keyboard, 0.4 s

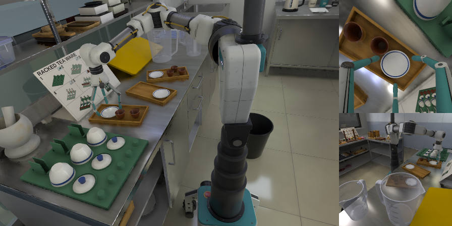R -368 583 878, 0 100 0, -99 0 10, 109, tips 0 -61 200, 53 31 199, -53 30 199. Base. Camera 1475, -5 59 81, 100 9 0

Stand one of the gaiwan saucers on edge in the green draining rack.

> f10 s1 x10 thumb 0 7 0 index -7 -5 1 middle 7 -4 0
